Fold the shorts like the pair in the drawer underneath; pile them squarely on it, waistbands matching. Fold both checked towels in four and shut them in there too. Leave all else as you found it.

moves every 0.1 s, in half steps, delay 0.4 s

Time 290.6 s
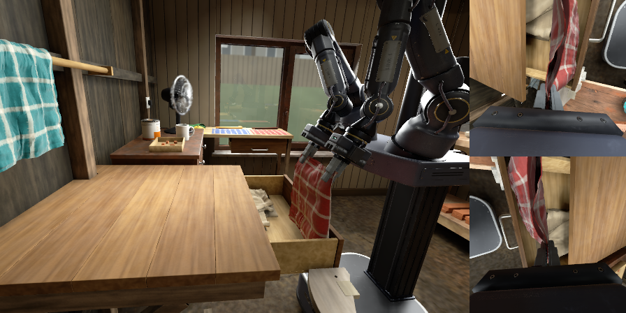C516 R562561440455589496411455491003e580447489 L567561399455589496589545509008e605433418

hold
hold
hold
hold
hold
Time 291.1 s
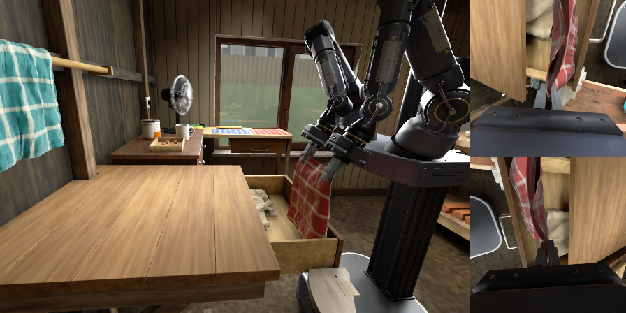C516 R562561440455589496411455491003e580447489 L567561399455589496589545509008e605433418

hold
hold
hold
hold
hold
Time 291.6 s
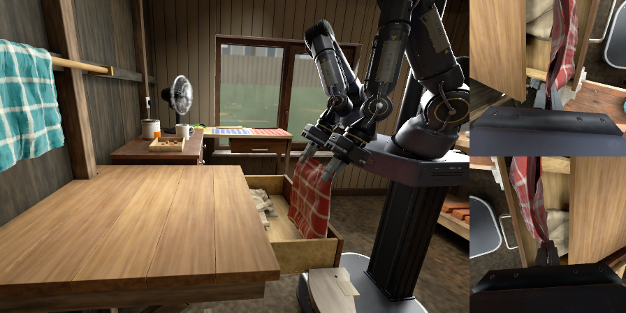C516 R562561440455589496411455491003e580447489 L567561399455589496589546509008e605433418

hold
hold
R511500502 L509500502
R519502504 L515502503
R526506505500500498500 L521506502500500498500
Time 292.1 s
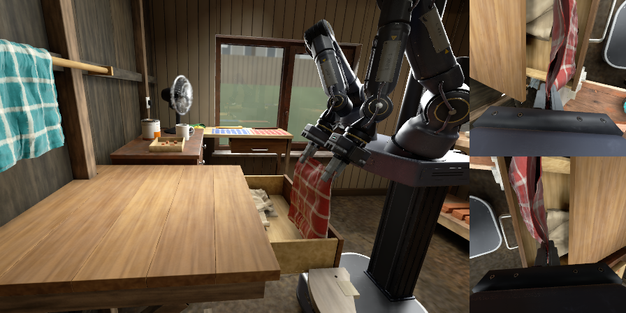C516 R562561440455589496411455491003e580447489 L567561399455589496589546509008e605433418

R525512503 L521510502
R523516503 L517514502500500498500
R515516503500500498500 L511516502500500498500
R509520502499500496500 L505520503499500496500
R502524502499500496500 L500524502
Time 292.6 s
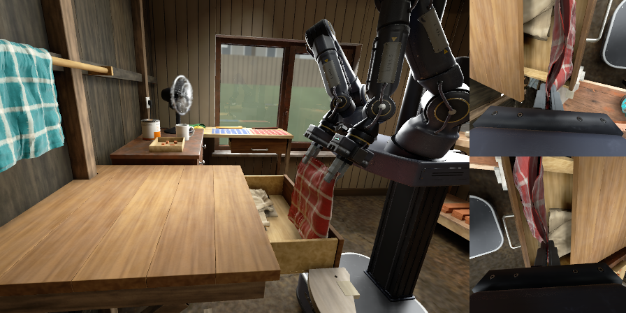C516 R567563441456589496411455491003e581447488 L571563399456589496589545509008e604434419

R496522501 L498522500500500498500
R492518500 L496518499
R487516499 L488514501
R482512500 L482512500
R475510499 L479512498
